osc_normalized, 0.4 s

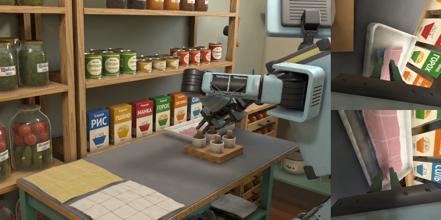R 544 -91 40, 64 2 -77, 77 1 64, 20. L 544 89 40, 65 0 -76, 76 1 65, 20. Base. Camera -473 1490 575, 64 -73 -25, -74 -67 3

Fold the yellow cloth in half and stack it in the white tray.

[-0.075, -0.007, 0.169, -0.011, 0.055, 0.001, 0.63, -0.076, -0.001, 0.172, 0.000, 0.060, 0.011, 0.64, 0.000, 0.000, 0.000]
